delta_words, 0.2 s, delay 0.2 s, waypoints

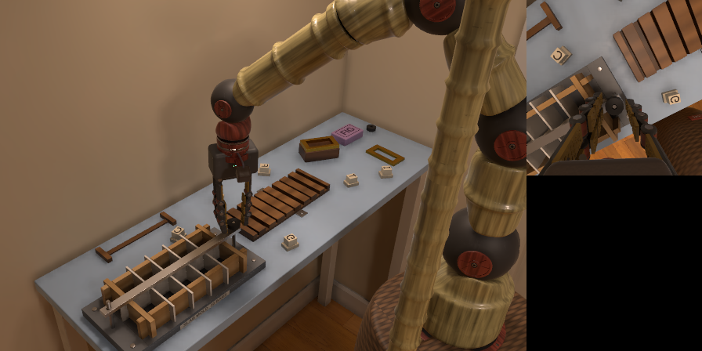R -48 732 917, -1 100 0, 95 1 33, 37. Camera 834, 1 56 83, 100 -2 0

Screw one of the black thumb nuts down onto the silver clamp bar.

R right 0 ccw 55
